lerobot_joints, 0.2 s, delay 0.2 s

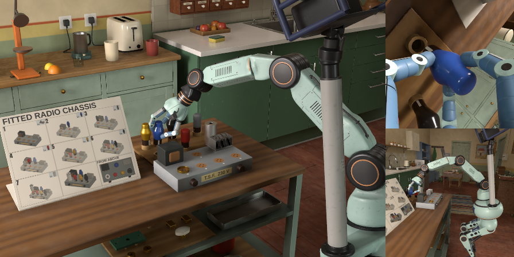R joints -20 34 67 25 37 -17, 655 324 125, 40 47 -79, 82 20 54, 37, tips 0 -29 145, 22 10 145, -23 12 145. Torso joints 153. Base. Camera -838 1166 854, 77 -51 -39, -55 -83 0
{"j1.pos": -20.4, "j2.pos": 34.4, "j3.pos": 66.8, "j4.pos": 24.8, "j5.pos": 37.0, "j6.pos": -16.7, "grip.pos": 26, "thumb_x.pos": 0.0, "thumb_y.pos": -29.1, "thumb_z.pos": 144.9, "index_x.pos": 22.1, "index_y.pos": 10.5, "index_z.pos": 144.9, "middle_x.pos": -22.5, "middle_y.pos": 11.5, "middle_z.pos": 145.2, "t1.pos": 152.8, "forward.pos": 0.0, "left.pos": 0.0, "turn_left.pos": 0.0}

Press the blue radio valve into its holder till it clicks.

{"j1.pos": -20.1, "j2.pos": 32.9, "j3.pos": 68.0, "j4.pos": 25.2, "j5.pos": 37.8, "j6.pos": -17.7, "grip.pos": 15, "thumb_x.pos": 0.0, "thumb_y.pos": -2.6, "thumb_z.pos": 132.2, "index_x.pos": -13.2, "index_y.pos": -6.8, "index_z.pos": 120.6, "middle_x.pos": 13.5, "middle_y.pos": -7.2, "middle_z.pos": 120.8, "t1.pos": 152.8, "forward.pos": -0.1, "left.pos": 0.0, "turn_left.pos": 0.0}
